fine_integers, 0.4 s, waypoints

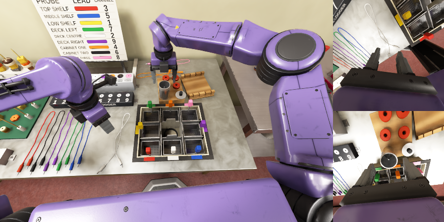R 568 -41 188, 0 0 -100, -5 -100 0, 78. L 349 179 217, -1 0 -100, -78 -62 1, 46. Base. Head -6 57. Camera 120 -7 622, 54 -5 -84, -10 -100 0
56754,-4101,18788,31376,-850,-41,7796,34874,17906,21716,28244,-13613,-43,4610,0,0,0,-998,9999

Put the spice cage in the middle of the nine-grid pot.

56861,-4271,15145,31374,-847,-35,7796,34879,17911,21711,28251,-13614,-47,4610,-7,0,-2,-1005,9987
